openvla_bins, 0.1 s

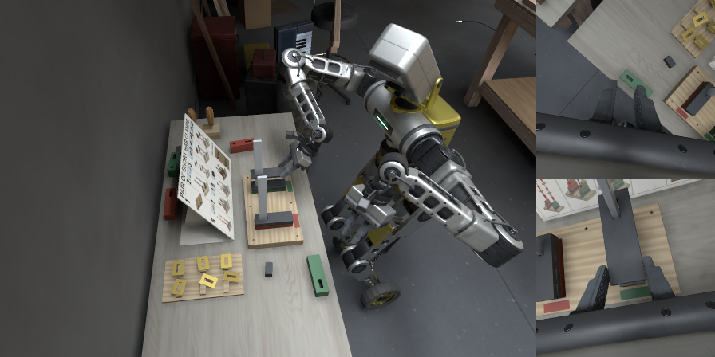R 56 -33 1355, -63 58 52, -11 -73 68, 45. L 212 143 916, -34 80 50, -59 -60 55, 24. Base. Camera 1102, -1 -68 -74

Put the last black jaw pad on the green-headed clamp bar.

128 136 136 128 128 128 81 128 128 128 128 128 128 55 128 128 128
